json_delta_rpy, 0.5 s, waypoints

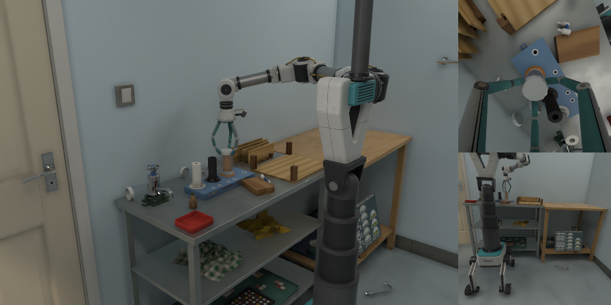R 621 -63 956, 1 -1 -100, -47 88 -1, 53, tips 0 -33 199, 29 16 199, -28 17 199. Base. Camera -604 1181 1506, 66 -68 -30, -72 -69 -1

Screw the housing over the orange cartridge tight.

{"arm": {"position": {"x": 0.7, "y": -0.2, "z": -0.4}, "rotation": {"roll": 0.4, "pitch": 0.0, "yaw": -59.8}, "grip": 0.22, "thumb": {"thumb_x": 0.0, "thumb_y": 10.0, "thumb_z": -2.0}, "index": {"index_x": -15.0, "index_y": -8.0, "index_z": -4.0}, "middle": {"middle_x": 12.0, "middle_y": -10.0, "middle_z": -3.0}}}
